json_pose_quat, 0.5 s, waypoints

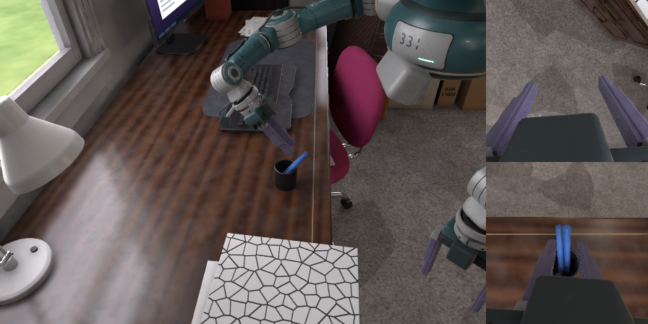R 349 -157 901, -38 50 -78, 79 61 0, 26. L 397 295 879, 0 0 -100, 0 -100 0, 80. Camera 872 387 1486, -44 -63 -64, -78 62 -7
{"right": {"position": [0.349, -0.157, 0.901], "rotation": [0.298, -0.418, -0.846, -0.146], "gripper": 0.026}, "left": {"position": [0.397, 0.295, 0.879], "rotation": [0.000, 1.000, 0.000, 0.000], "gripper": 0.080}}

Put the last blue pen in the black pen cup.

{"right": {"position": [0.322, -0.161, 0.953], "rotation": [0.301, -0.417, -0.845, -0.147], "gripper": 0.068}}
